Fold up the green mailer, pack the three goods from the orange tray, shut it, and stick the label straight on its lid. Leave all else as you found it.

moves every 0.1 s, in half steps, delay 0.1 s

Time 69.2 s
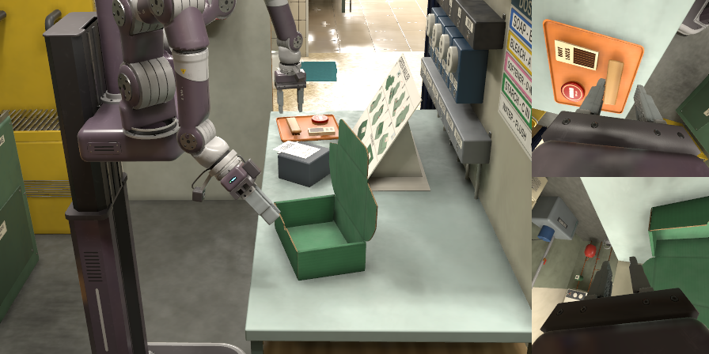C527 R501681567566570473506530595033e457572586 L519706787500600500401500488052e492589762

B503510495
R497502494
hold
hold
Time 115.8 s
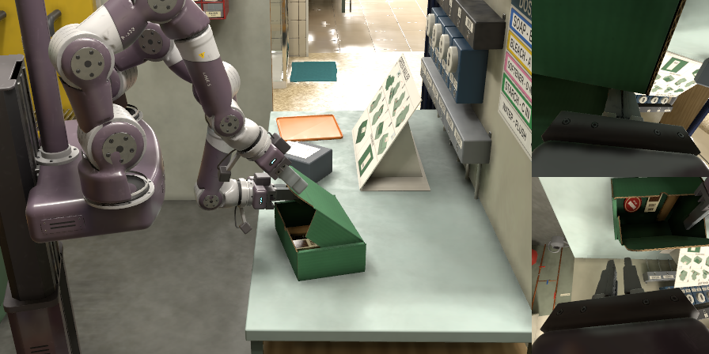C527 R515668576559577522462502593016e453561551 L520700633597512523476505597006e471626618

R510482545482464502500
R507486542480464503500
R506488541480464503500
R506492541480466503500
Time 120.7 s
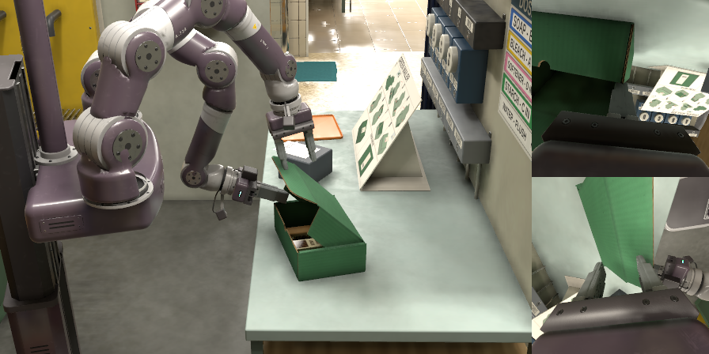C527 R515674615517598504403518481056e468571577 L510704633595532500500500600000e472620634

R499542499499500499500
R504538498500500494500
R510536501501500493500
R514534502501500493500
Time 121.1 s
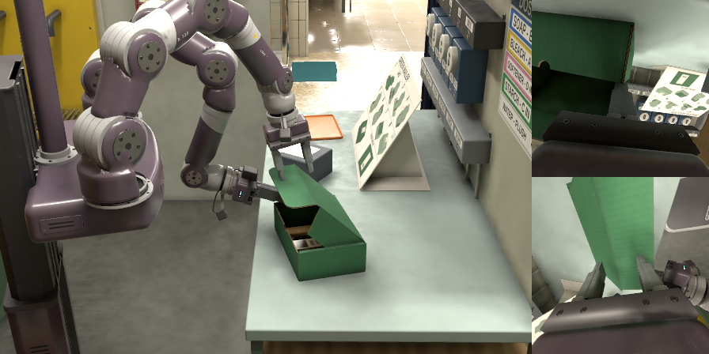C527 R513681615518598504404518481057e469574579 L510704633595532500500500600000e472620634

R520530502501500493500
R523528502501500493497
R524524503501500493500
R524522503501500493495
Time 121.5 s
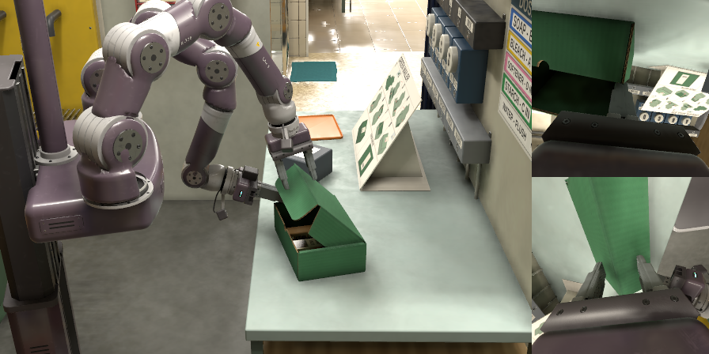C527 R516687615522597505404523481055e471578581 L511704633595532500500500600000e472619633

R524520503500500494500
R523520502498500496491
R520516502
R516512501500500497493 L500514500
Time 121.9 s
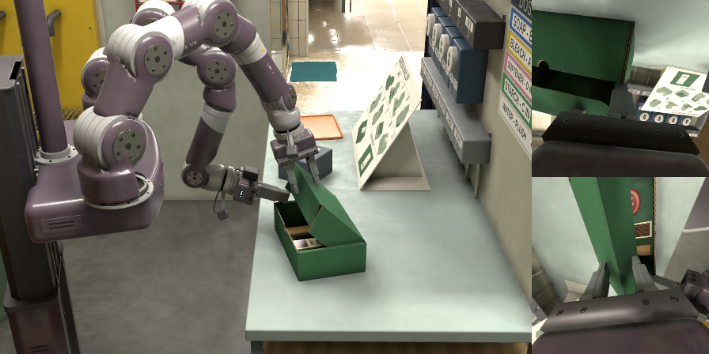C527 R520691616525597505405525481042e473582582 L511704633595532500500500600000e472619633

R507510501 L501504496
R496514499501500496508 L497494494
R487524499501500496500 L475488512
R481532496501500496511 L453488533497500503524
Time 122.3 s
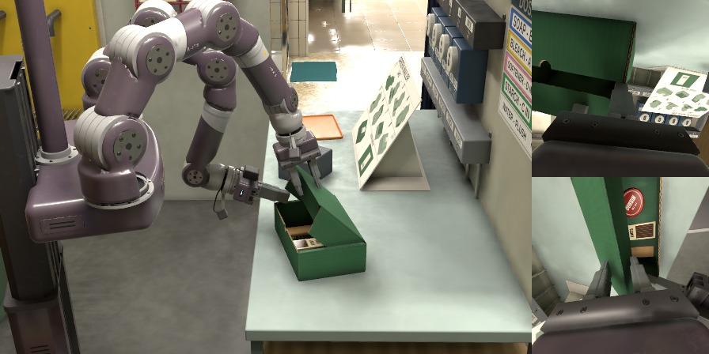C527 R521692616527596505406527482041e474583582 L511703632594534500500500600000e472618632

R481540496501500496500 L475496529485504505500
R487540499500500494500 L519504512471508511500
R493540499 L543508504465508514500
R496538499500500500508 L543506504464510515500
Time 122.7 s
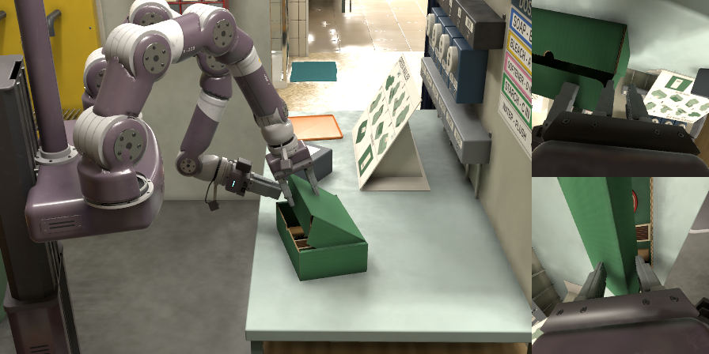C527 R517698615530595506407531482053e472587583 L507702637593537494503511599024e471615644

R487530496 L540502510462510514500
R479522494497498503495 L537496516462510514500
R471522492497498503500 L535492522464508513500
R469528490496498507500 L533488526462508511500
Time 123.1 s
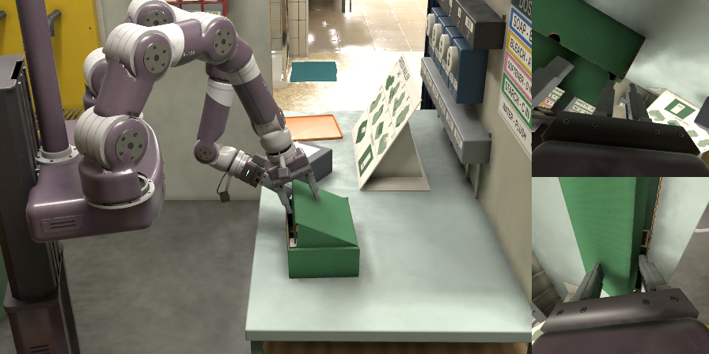C527 R517702616533594507407533483060e471590583 L514704639586544477506537593023e470610655

R461530489495496517500 L531488532462508511500
R457532484492494526509 L524488536462508511500
R467530488491496530500 L508494538462508514500
R477530492491498530507 L501494542462508517500
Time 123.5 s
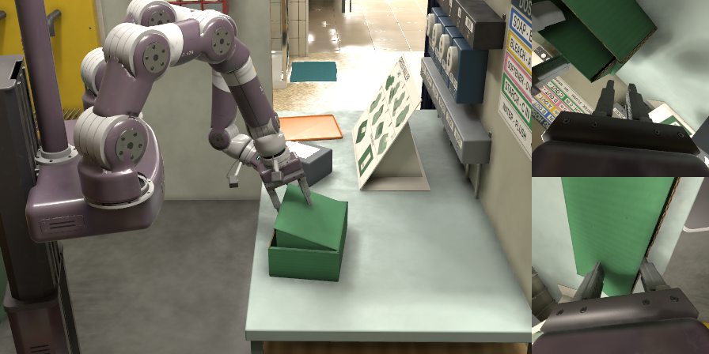C527 R511705614527596506405527483071e471590584 L519701645580543459508560579024e468608667

R484530493494498524500 L494492547464510515500
R490530496496498519500 L486492550464510515500
R494526497498500511500 L479490554462510514500
R494526497 L475490559462508514500
